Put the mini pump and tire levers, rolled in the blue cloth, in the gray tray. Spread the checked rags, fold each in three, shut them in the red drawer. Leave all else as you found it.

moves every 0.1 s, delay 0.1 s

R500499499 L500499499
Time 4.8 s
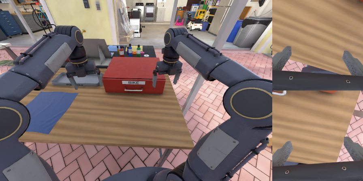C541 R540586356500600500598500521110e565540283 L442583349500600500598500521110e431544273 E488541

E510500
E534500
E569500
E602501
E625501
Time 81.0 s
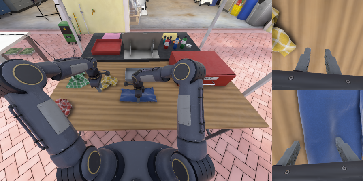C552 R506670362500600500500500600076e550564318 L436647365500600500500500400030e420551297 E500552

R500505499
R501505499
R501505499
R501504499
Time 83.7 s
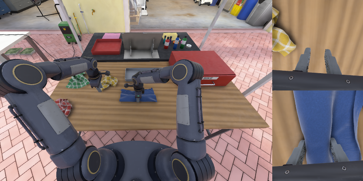C552 R506673362500600500501500600050e550565319 L436647365500600500500500400030e420551297 E500552

R501499499
hold
hold
R500499499500500500495
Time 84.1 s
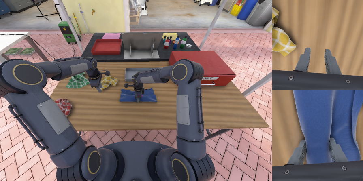C552 R506673362500600500501500600047e550565319 L436647365500600500500500400030e420551297 E500552

hold
R501500499500500500495
R501500499
R501500501501500500495
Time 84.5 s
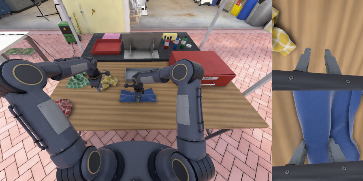C552 R506673362500600500501500600044e550565319 L436646365500600500500500400030e420551298 E500552

hold
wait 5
R501497502
R501493502
R501487503
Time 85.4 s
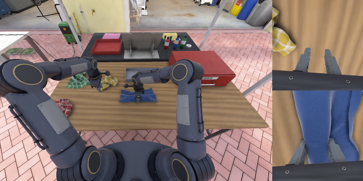C552 R506673362500600500500500600044e550565319 L436647366500600500500500400030e420551298 E500552

R501481503
R503475503500500501504
R507470505
R513468510
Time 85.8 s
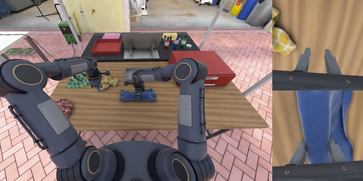C552 R506666363500600501501499600043e551562316 L436647365500600500500500400030e420551297 E500552

R518470514
R522478516
R524489515
R528495516
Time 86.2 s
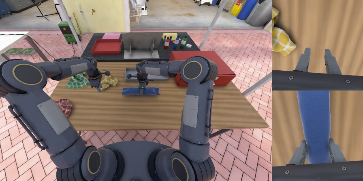C552 R513655368499600500500500600043e556559313 L436646365500600500500500400030e420551297 E500552

R533496518
R537497518
R538498518
R533498515
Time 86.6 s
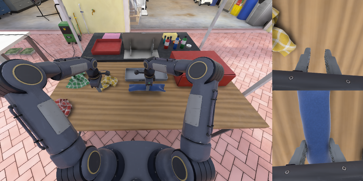C552 R526653376499600500501500600043e563561314 L436647365500600500500500400030e420551297 E500552

R525499510
R513499505
R505499501
hold
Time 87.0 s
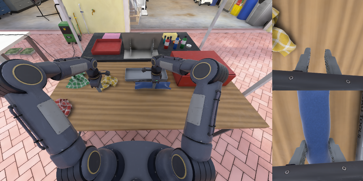C552 R537653381499600500501500600043e567563315 L436646365500600500500500400030e420551297 E500552

hold
hold
hold
hold
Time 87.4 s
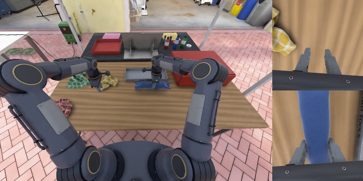C552 R537653381499600500501500600043e567563315 L436646365500600500500500400030e420551297 E500552

hold
B501501500
B503503500
B504504500
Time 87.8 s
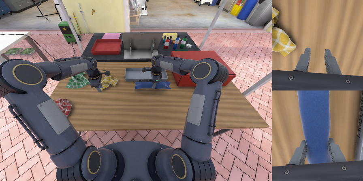C552 R536653381499600501501499600043e567563315 L436646365500600500500500400030e420551297 E500552

B504505500
B505506500
B506507500
B507507501
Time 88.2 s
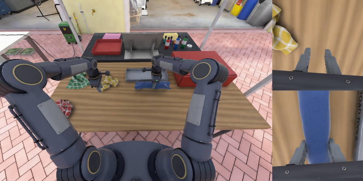C552 R536653381499600501501500600043e567563315 L436646365500600500500500400030e420551297 E500552

B507508501
B507508500
B507508500
B507508500
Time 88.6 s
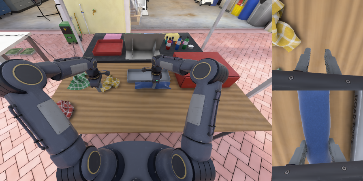C552 R536653381499600500501500600043e566563315 L436647365500600500500500400030e420551298 E500552

B507508500
B506507500
B506506501
B505506501
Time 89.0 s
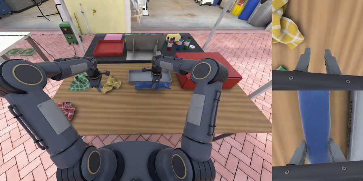C552 R537653381499600500501500600043e567563315 L436647365500600500500500400030e420551297 E500552

B504505500
B503503500
B502502500
hold
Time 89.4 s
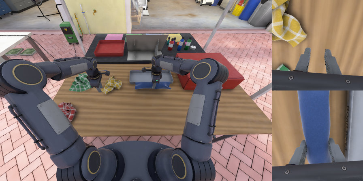C552 R537653381499600500501500600043e567563315 L436647365500600500500500400030e420551297 E500552

B501502500
B503503500
B505505500
B505505500
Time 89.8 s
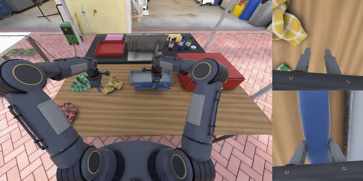C552 R536653381499600500500500600043e567563315 L436646365500600500500500400030e420551298 E500552

R500499501500501500500
hold
hold
hold
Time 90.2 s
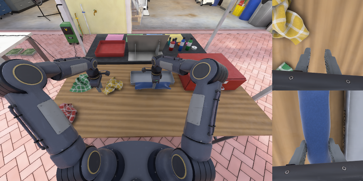C552 R537653381499600500501500600043e567563315 L436647365500600500500500400030e420551297 E500552

hold
R500500498500500500495
R500499499
R500499499500500500495
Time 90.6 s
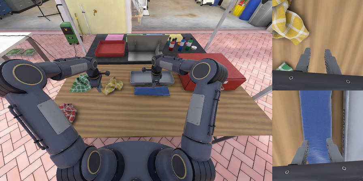C552 R537653381499600500501500600037e567563315 L436647365500600500500500400030e420551297 E500552

hold
hold
R501499499500500500495
hold
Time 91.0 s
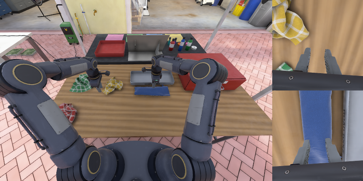C552 R536653381499600500501500600032e567563315 L436647365500600500500500400030e420551297 E500552

R501499500500500500495
R500499499500500500495
hold
R500499499500500500495
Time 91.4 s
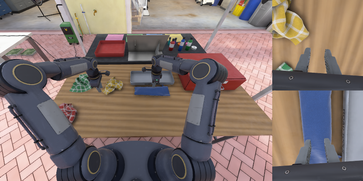C552 R537653381499600500501500600027e567563315 L436646365500600500500500400030e420551297 E500552

R501499499500500500495
hold
R500500499500500500495
hold
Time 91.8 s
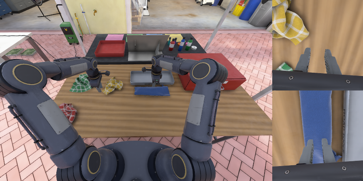C552 R537653381499600500501500600017e567563315 L436646365500600500500500400030e420551297 E500552

R500499499500500500496
hold
R501499499500500500497
hold
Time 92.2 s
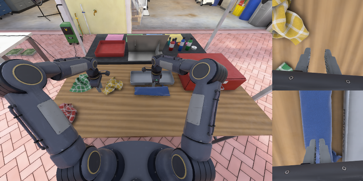C552 R537653381499600499501501600007e567563315 L436646365500600500500500400030e420551297 E500552

R500500499500500500520 L501499499500500500507
R500499499 L508502501500500497500
R501499499501500500535 L517505504500500493519
R503499499 L527508508500500488500
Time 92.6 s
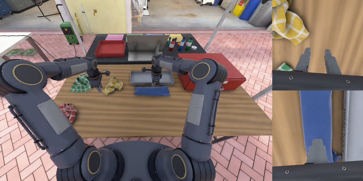C552 R537653381499600499501501600000e567563315 L437647366502600500500500400030e420551298 E500552

R504499499500500500538 L534509510500500485526
R504499499 L537511510500500483500
R503499499500500500523 L538511510501500483512
R503499498 L538510510501500483500
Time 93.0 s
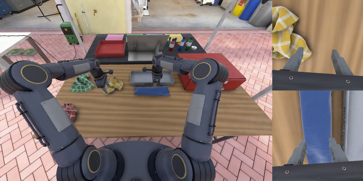C552 R538653381499600500501500600050e567563315 L450651369521598499500499400060e418557303 E500552

R504499498500500500515 L539510511500500482512
R504500499 L537510511500500483500
R503500499500500500516 L538510511501500482511
R503499499 L537510510501500483500
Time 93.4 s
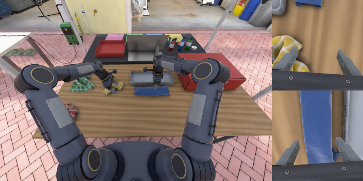C552 R539653381500600500501500600078e568563314 L466656374544590499499500400084e415566310 E500552

R504499498501500499507 L536509510500500483506
L530507508500500486500
R502499499 L522505506500500490500
L511502503501500495500
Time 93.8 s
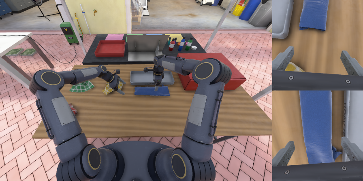C552 R540653380500600500501500600099e568562314 L480660378563577499499499400101e413577316 E500552

L505500500
hold
L500499499500500500500
hold
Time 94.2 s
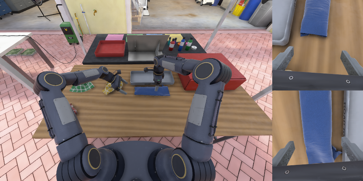C552 R541653380500600500501500600099e568562314 L483660379567575500499500400101e412579317 E500552

L500499499500500500497
R502500498 L504497498500500503500
R505500498500499500497 L508493498500500506492
R508501497 L514490499500500510500
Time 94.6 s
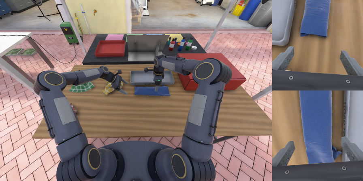C552 R541653380500600500501500600099e569562314 L484660379565576499499500400093e413579317 E500552

R509502497500500501500 L517489500500500513496
R510503497 L520491499500500516500
R511503497500500500495 L520493499500500516495
R510504497 L521495499500500515500
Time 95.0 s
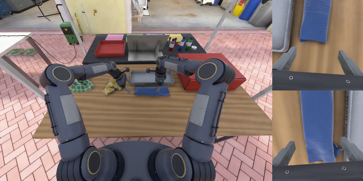C552 R545654379500600500501500600092e571562313 L491656379549587499499500400084e425571318 E500552

R509505497 L522496500500500515496
R509505497 L522498499500500515500
R510505497500500500495 L522500499501500515497
R510506497 L523503499501500515500
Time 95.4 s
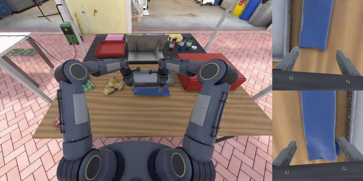C552 R548656379500600500500500600091e573562312 L499655379532595499499499400080e441566319 E500552

R509507497500500500497 L524506499500500514497
R508508497 L526510500500500514500
R508508498 L526512500500500513500
R507507498 L522511499500500511500
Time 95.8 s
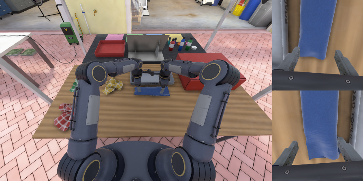C552 R552660378500600500500500600083e575563312 L510658379510600500499500400074e458568321 E500552

R505505498 L515509499500500508500
L507505499
hold
hold
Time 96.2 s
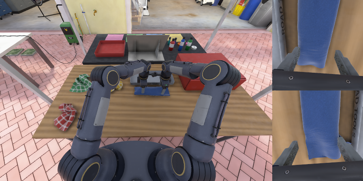C552 R554662377500600500500500600083e576564312 L515662379500600500499500400074e470573322 E500552

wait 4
R498499499
hold
R499499499
hold
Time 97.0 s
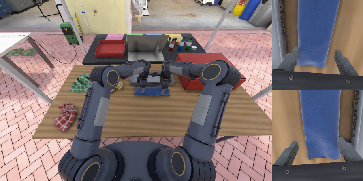C552 R554662377500600500500500600083e575564313 L515662379501600500499500400074e470573322 E500552

hold
R499500499 L499500499
R499502499 L499503499
R499504499 L499505499
R500505499 L499506499
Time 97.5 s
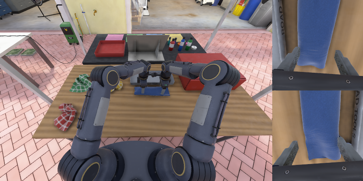C552 R554662377500600500500500600083e575564313 L515662379501600500499500400074e470573322 E500552

R500505499 L499505499
R500505499 L499505499
R500505499 L499505499
R500506499 L499505499
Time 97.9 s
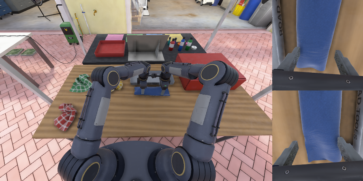C552 R554665377500600500500500600083e575565314 L515665379501600500499500400074e470575322 E500552

R499506499 L499505499501500501500
R499505499 L499505499
R499504499 L500505499
R500506499 L500505499
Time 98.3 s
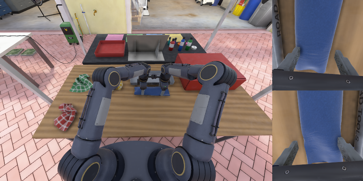C552 R554667378500600500500500600084e575566314 L515667379500600500499500400074e471575323 E500552

R499499499 L499498499
hold
R499497499
L500499499
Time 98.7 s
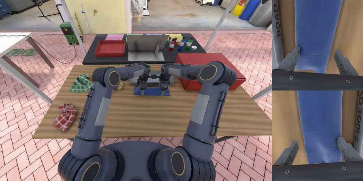C552 R554667378500600500500500600083e575566315 L515667379500600501499501400074e471575323 E500552

hold
hold
hold
R500497500500500500496 L500497501500500500497
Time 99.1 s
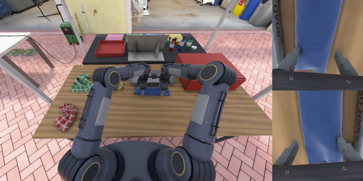C552 R554667378500600500500500600083e575566314 L515667379500600500499500400074e471576323 E500552

R500496502 L500495502500500500494
R500494505500501500495 L500494504
R499494507 L500494505499500499500
R499496508 L499496506499500499492
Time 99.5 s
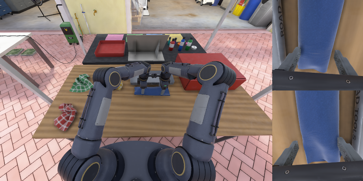C552 R554665379500600500501500600079e575566315 L516666380500600500499500400068e471576323 E500552

R499498508500500500495 L499498506500500500491
R499500508 L499499506
R499500508500500500495 L499500506
R500501507 L499501505
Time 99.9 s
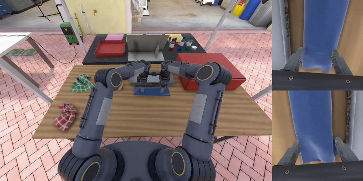C552 R554665383500600499501501600069e574568317 L516665383500600500499500400059e472578324 E500552

R499501504500500500495 L499501503
hold
R499499500501500500495 L499499499500500500497
L500499499
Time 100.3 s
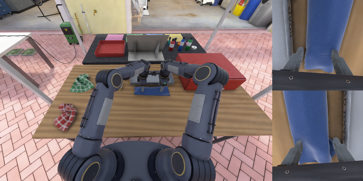C552 R554665385499600499501501600059e574570318 L515666385500600500499500400059e472580325 E500552

hold
hold
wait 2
R500500499500500499497 L499501499
R500503499 L499503499
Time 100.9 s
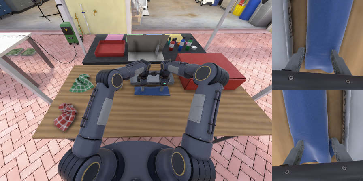C552 R554665385500600500501500600058e574570318 L516666385500600499499499400056e472580325 E500552

R499505499 L499504499
R499505499 L499504499
R500504499500499500500 L499505499
R500505499 L499505499
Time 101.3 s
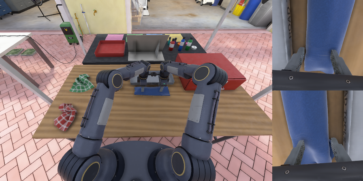C552 R554667385500600500501500600055e573571318 L516668385500600499499499400056e473581325 E500552

R499505499 L499505499
R499505499 L499504499501500499500
R499504499 L499505499
R500505499 L499505499
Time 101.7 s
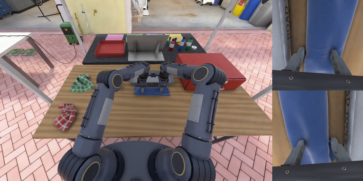C552 R554670385500600500500500600055e573572319 L515670385501600500499500400056e472582325 E500552

R500505500 L499505499
R500505499 L499504499
R499503499 L499503499
R499498499 L499499499
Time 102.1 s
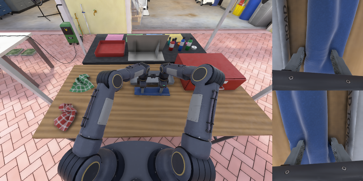C552 R554672385500600500500500600055e573573320 L515672385501600500499500400056e472583326 E500552

hold
hold
hold
hold
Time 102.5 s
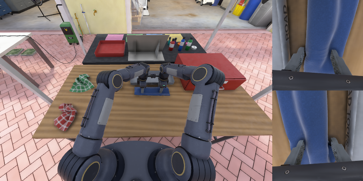C552 R554672385500600500500500600055e573573320 L515671385501600500499500400056e472583326 E500552

hold
R500499500500500500495 L499499499500500500497
L500499500500500500493
R499499501500500500493 L500499501
R499499501500500500504 L500498502
R499499501
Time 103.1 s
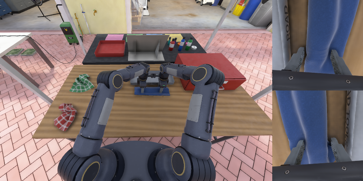C552 R554672385500600500500500600050e573573320 L515671385501600500499500400055e472583326 E500552

R499499501501500500493 L499499501500500501493
L499499500
L500499500500500500493
R500498499500500500493
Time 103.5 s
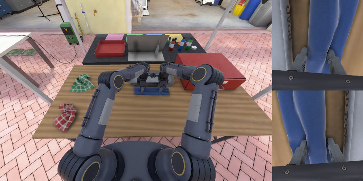C552 R554672386500600500500500600042e573574320 L515671386500600500499500400036e473584326 E500552

L499499499500500500493
R500499500500501500493
L499499499501500500493
R499499499500500500493
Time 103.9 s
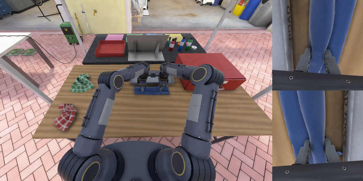C552 R554671386500600500501500600028e573574320 L515671386500600500499500400025e473584326 E500552

L499499499500500500493
hold
hold
R499499499500500499493
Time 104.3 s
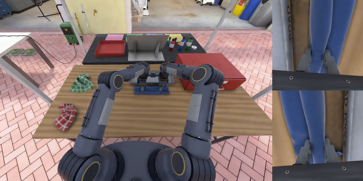C552 R554671386500600500501500600026e573574320 L515671386500600500499500400025e473584326 E500552

R499499499500500499504
hold
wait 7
R499497496 L500497496
R499495493501500501500 L500495493
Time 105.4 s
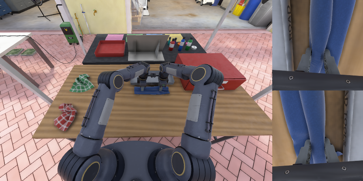C552 R554671386501600500501500600026e573574320 L515671386500600500499500400025e473584326 E500552

R499495489 L501495488
R499497486 L500497486
R499498484 L500498484
R499498484 L500499483
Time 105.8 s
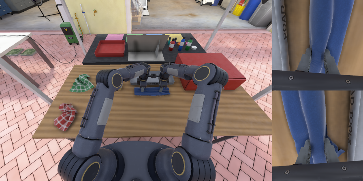C552 R554670382500600500501500600026e574570318 L515670382499600500499500400025e472580324 E500552

R499499483 L500499483
R499499483 L500499483
R499499483 L500499482
R499499482 L500499482
